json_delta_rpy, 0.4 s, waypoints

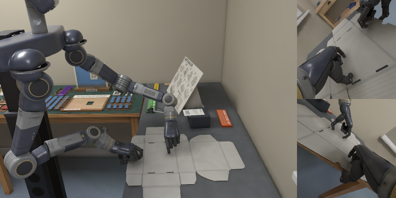R 367 -39 0, 33 2 -94, 94 6 33, 31, tips 16 15 108, 16 78 108, 6 44 74, -10 40 66, -21 39 60. L 530 60 11, 1 0 -100, -3 100 0, 41, tips 15 -9 117, 15 -86 118, 6 -43 75, -10 -40 67, -21 -39 60. Base. Camera 553 -1014 749, -9 91 -40, 100 8 -5

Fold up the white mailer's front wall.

{"right": {"position": {"x": 18.1, "y": 1.0, "z": 29.8}, "rotation": {"roll": -0.2, "pitch": 8.2, "yaw": -0.1}, "grip": 0.31, "thumb": {"thumb_x": -0.1, "thumb_y": 0.9, "thumb_z": -0.3}, "index": {"index_x": -0.2, "index_y": 0.0, "index_z": -0.1}, "middle": {"middle_x": 0.0, "middle_y": 0.0, "middle_z": -0.7}, "ring": {"ring_x": 0.0, "ring_y": 0.0, "ring_z": -0.7}, "little": {"little_x": 0.6, "little_y": 0.0, "little_z": 0.1}}, "left": {"position": {"x": -1.5, "y": 0.1, "z": -18.6}, "rotation": {"roll": -0.7, "pitch": 0.6, "yaw": -0.6}, "grip": 0.27, "thumb": {"thumb_x": -5.8, "thumb_y": -5.9, "thumb_z": 1.0}, "index": {"index_x": -0.9, "index_y": -1.0, "index_z": 1.1}, "middle": {"middle_x": 0.0, "middle_y": 0.0, "middle_z": 0.6}, "ring": {"ring_x": 0.0, "ring_y": 0.0, "ring_z": 0.1}, "little": {"little_x": 0.4, "little_y": 0.6, "little_z": -0.5}}, "base": {"forward": 0.1, "left": 0.0, "turn_left": 0.0}}
